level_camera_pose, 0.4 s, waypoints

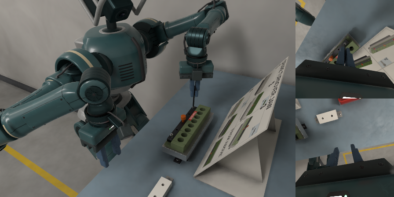R -123 427 390, -1 100 0, -54 0 -84, 38. L 143 440 688, 0 100 2, 100 0 -5, 5. Base. Camera 586, -4 55 83, 100 6 0
R469607347499600500446500416038 L536610422500600502600500495005 B500500500

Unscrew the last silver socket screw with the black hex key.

L536610422500600502556502417000
